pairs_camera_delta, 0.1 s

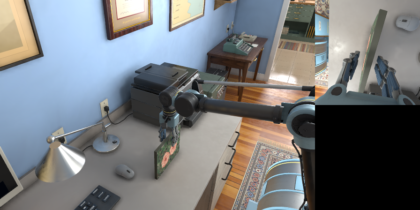R 58 174 1191, 1 85 53, -85 -27 45, 55. Camera 961, -1 -85 -53

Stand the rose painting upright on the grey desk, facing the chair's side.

position x=+0 y=-16 z=-10 rotation rx=+0.2 ry=+0.0 rz=+0.0 grip=+27
